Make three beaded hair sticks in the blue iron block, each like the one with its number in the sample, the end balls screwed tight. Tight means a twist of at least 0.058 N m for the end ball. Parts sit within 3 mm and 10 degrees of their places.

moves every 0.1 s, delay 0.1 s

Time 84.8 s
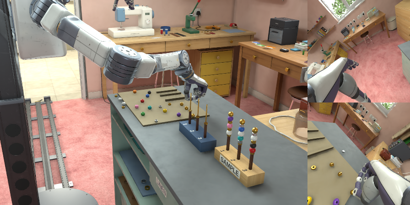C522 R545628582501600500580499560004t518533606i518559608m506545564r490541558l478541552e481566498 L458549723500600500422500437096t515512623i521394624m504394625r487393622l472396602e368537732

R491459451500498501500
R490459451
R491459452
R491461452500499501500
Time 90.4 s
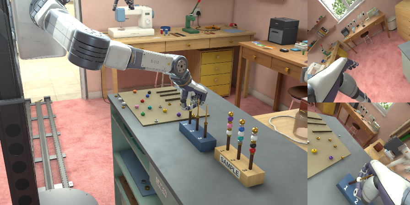C522 R538622541500600500577500563004t516533606i518559608m506545564r490542557l478541552e462548473 L458549723500600500422500437096t515512623i521394624m504394625r487393622l472396602e368537732

Rt501500500i500499500
Rt500498500i500502500
R500500500t500495501i500504500
Rt499492501i499508499m500500502r500499502l500499501
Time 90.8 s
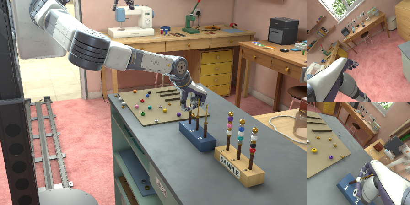C522 R538622542500600500577500563006t516531607i518561608m506545564r490542557l478541552e462549473 L458549723500600500422500437096t515512623i521394624m504394625r487393622l472396602e368537732

Rt500494501m500499505r500499504l500500503
Rt500498499i499504500m500499507l500500503
Rt501501499m500500506l500499502
Rt501501499m500500504r500500502l500499502
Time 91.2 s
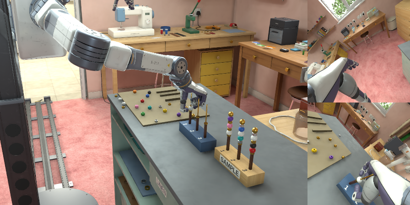C522 R538623542500600500577500563015t516525607i517568607m506544570r490541561l478541555e462549473 L458549723500600500422500437096t515512623i521394624m504394625r487393622l472396602e368537732

Rm500500503r500500502
Rr500500502l501500502
Rr500500502
Rr500500502l501500502
R500499500r500500502
R500494500
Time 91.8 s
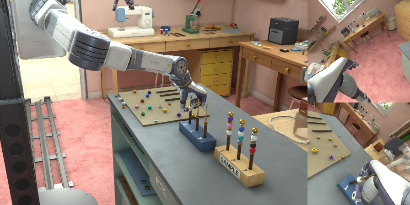C522 R538623542500600500577500563015t517526606i517568608m506544574r490541564l479540558e462549473 L458549723500600500422500437096t515512623i521394624m504394625r487393622l472396602e368537732

R500486500r500499501l500499501
R500471500r500499501
R500457501
R499445501t500503499i500497499m500500499r500500499
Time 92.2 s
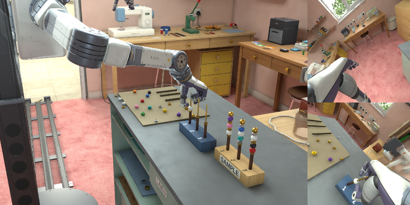C522 R538618542500600500577500563015t517526606i517568608m506544574r490540566l479539559e461547472 L458549723500600500422500437096t515512623i521394624m504394625r487393622l472396602e368537732

R498444505t500501500i500498500m499500500r500500501
R494467521500503500500t500502499i500498499r500500499e506495503
R490499540500506501500t500500501i500500501m500500501r500500501
R487522554500507501500
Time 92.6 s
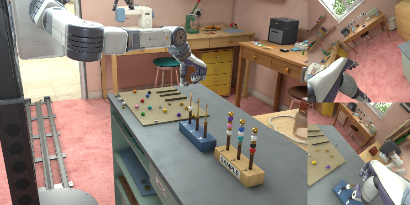C522 R537599546501600500579500562012t517528606i517566607m506543574r490540566l478539559e460542471 L458549723500600500422500437096t515512623i521394624m504394625r487393622l472396602e368537732

R487529558500508500500
R487529557500508500500
R486529557500509500500
R486529556500509500500t500500499
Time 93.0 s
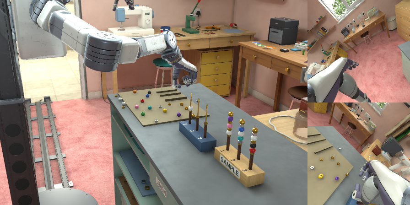C522 R532608564500600500584500554012t517528607i517567608m506543574r490540566l478539559e470551480 L458549723500600500422500437096t515512623i521394624m504394625r487393622l472396602e368537732

R486529557500508500500
R486528556500508500500e523533544
R486529556500508500500e521533549
R487529553500508499500e516532548
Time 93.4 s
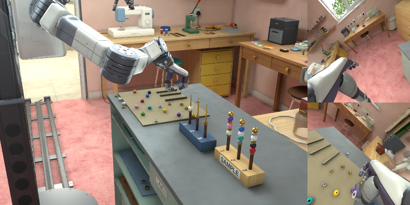C522 R526620588499600500590501543012t517528606i517567608m506543574r490540566l478539559e479565495 L458549723500600500422500437096t515512623i521394624m504394625r487393622l472396602e368537732

R488530549500507499500e511532547
R491530537500505499500e505526537
R493531525500504500500
R497527512
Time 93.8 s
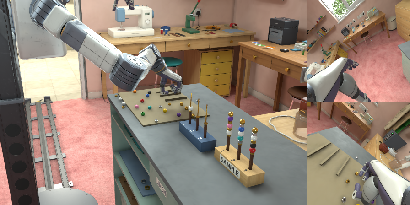C522 R521631605500600500593500536012t517528606i517567608m506543574r490540566l478539559e483576512 L458549723500600500422500437096t515512623i521394624m504394625r487393622l472396602e368537732

R498521505
R500513501
hold
hold
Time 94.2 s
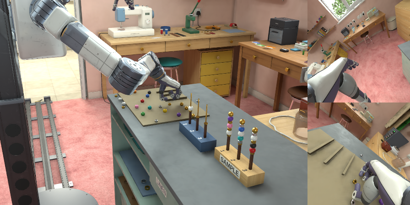C522 R521639607500600500594500534012t517528606i517567608m506543574r490540566l478539559e482581516 L458549723500600500422500437096t515512623i521394624m504394625r487393622l472396602e368537732

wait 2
R499503499
R498508499
R498511500
R499512500
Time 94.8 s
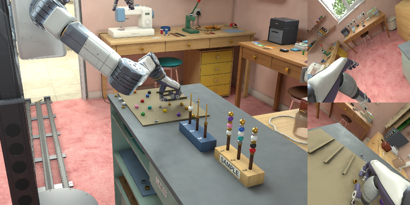C522 R520639607500600500594500534012t517528606i517567608m506543574r490540566l478539559e482581516 L458549723500600500422500437096t515512623i521394624m504394625r487393622l472396602e368537732

R500511500
R500510500
R500506500
hold
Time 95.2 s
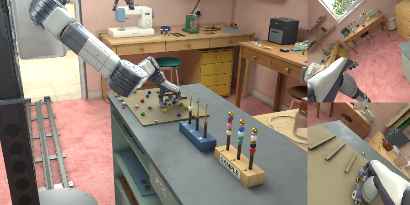C522 R520644607500600500594500534012t517528606i517567608m506543574r490540566l478539559e481583517 L458549723500600500422500437096t515512623i521394624m504394625r487393622l472396602e368537732

hold
Rt501505501i501495500
hold
R500501500t500504500i500495500
Ri500495500
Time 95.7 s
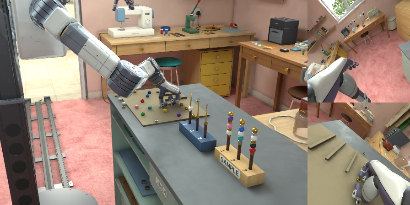C522 R520645607500600500594500534007t518531607i518563608m506543574r490540566l478539559e481583517 L458549723500600500422500437096t515512623i521394624m504394625r487393622l472396602e368537732

Rt500501500i500495500
Rt500502500i501495500
Rt500499500i500499500
Rt500501498i500498498m500500498r500500498l501500499
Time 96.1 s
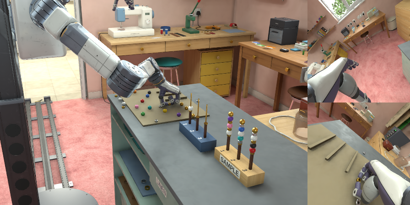C522 R520645607500600500594500534004t517532607i518559608m506543574r490540566l478539559e481583517 L458549723500600500422500437096t515512623i521394624m504394625r487393622l472396602e368537732

Rt500503498i500498498m500500497r500500497l501500497
Rt501505498i501496498m500500497
Rm500500497r500500497l501500497
Rt501503499m500500497r500500497l500500497
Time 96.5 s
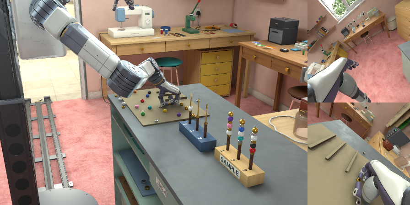C522 R520645607500600500594500534002t517533606i518558607m506544572r490540564l479539557e481583517 L458549723500600500422500437096t515512623i521394624m504394625r487393622l472396602e368537732

Rm500500497
Rm500500497r500500497l500501498
hold
R500499500m500500497r500501498l500501499
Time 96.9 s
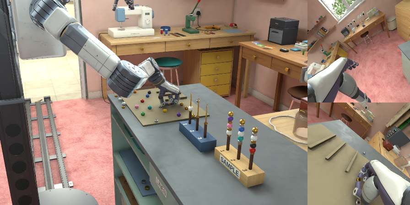C522 R520645607500600500594500534002t518534606i519558607m506544568r490540560l479540554e481583517 L458549723500600500422500437096t515512623i521394624m504394625r487393622l472396602e368537732

R500496500
R500490500
R501481499m500501499r500501499l500501499
R501472497e506486493
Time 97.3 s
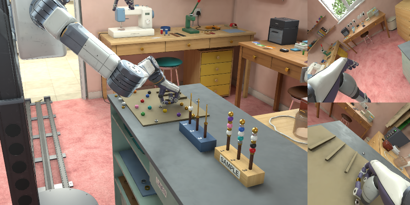C522 R520643607500600500594500534002t518534606i519558607m506544565r490541559l479540553e481583517 L458549723500600500422500437096t515512623i521394624m504394625r487393622l472396602e368537732

R504465485500498500500e505479481
R507463471500496500500e502473468
R511465457500494500500e495469456
R512467451500493500500
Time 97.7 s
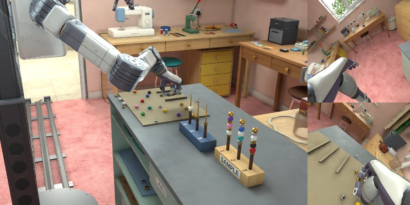C522 R522630600501600500593499537002t518534606i519558607m506545565r490542558l478541552e483576511 L458549723500600500422500437096t515512623i521394624m504394625r487393622l472396602e368537732

R513469449500492500500
R512470449500492501500
R512469449500492501500
R513469448500492500500
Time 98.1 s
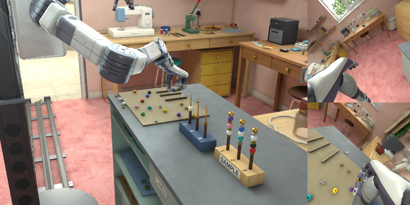C522 R527618581500600500589500546002t518534606i519558607m506545565r490542558l478541552e478564493 L458549723500600500422500437096t515512623i521394624m504394625r487393622l472396602e368537732

R513470448500492500500
R513470448500493500500
R513469448500493500500
R513470450500493500500
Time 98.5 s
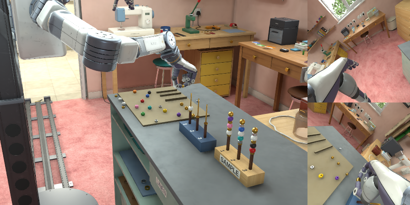C522 R532608564501600500584500554002t518534606i519558607m506545565r490542558l478541552e469551479 L458549723500600500422500437096t515512623i521394624m504394625r487393622l472396602e368537732

R512473453500493500500
R511478459500494500500
R507492469500495501500
R505505480
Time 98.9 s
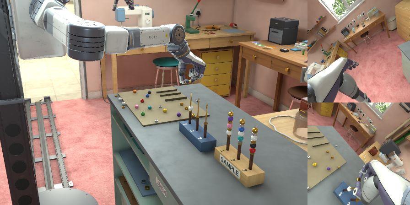C522 R537597545501600500579499562002t518534606i519558607m506545565r490542558l478541552e461542471 L458549723500600500422500437096t515512623i521394624m504394625r487393622l472396602e368537732

R502514490
R501515496
R500510500
hold
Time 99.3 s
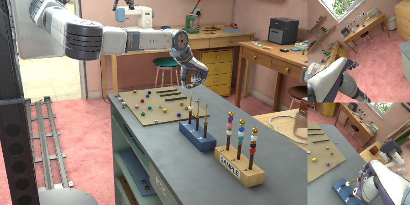C522 R538601541500600500577500563002t518534606i519558607m506545565r490542558l478541552e459542470 L458549723500600500422500437096t515512623i521394624m504394625r487393622l472396602e368537732

hold
R500500500
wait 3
R500501500
R501502500
R502504500
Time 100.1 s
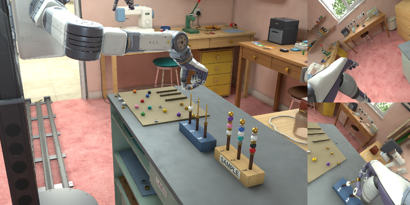C522 R538602541500600500578500563002t518534606i519558607m506545565r490542558l478541552e459542471 L458549723500600500422500437096t515512623i521394624m504394625r487393622l472396602e368537732

R502505500
R502506500
R501506500
R501506500
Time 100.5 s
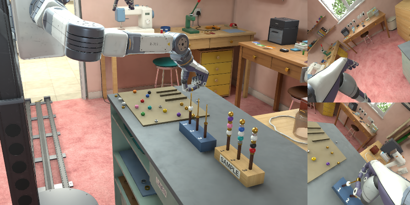C522 R539604541500600500578500563002t518534606i519558607m506545565r490542558l478541552e460543471 L458549723500600500422500437096t515512623i521394624m504394625r487393622l472396602e368537732

R500505500
R500504500
R500503500
R500503500
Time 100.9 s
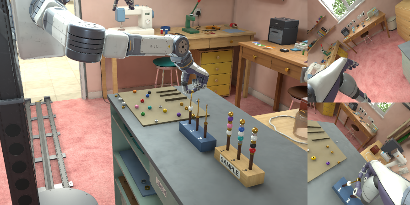C522 R539605541500600500577500563002t518534606i519558607m506545565r490542558l478541552e460543471 L458549723500600500422500437096t515512623i521394624m504394625r487393622l472396602e368537732

R500504500
R500505500
R500506500
R500506500
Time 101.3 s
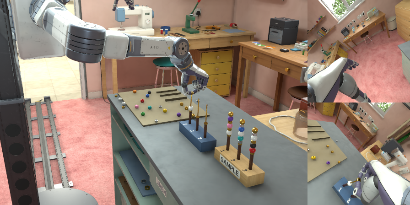C522 R539607541500600500577500563002t518534606i519558607m506545565r490542558l478541552e460544471 L458549723500600500422500437096t515512623i521394624m504394625r487393622l472396602e368537732

R500506500
R500506500
R500506500
R500506501
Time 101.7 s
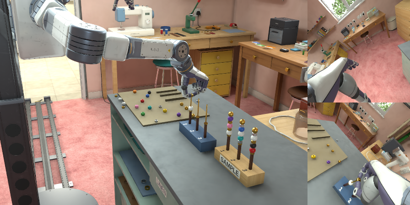C522 R539609541500600500578500563002t518534606i519558607m506545565r490542558l478541552e461544472 L458549723500600500422500437096t515512623i521394624m504394625r487393622l472396602e368537732

R500507501
R499507501
R499507500
R500506500
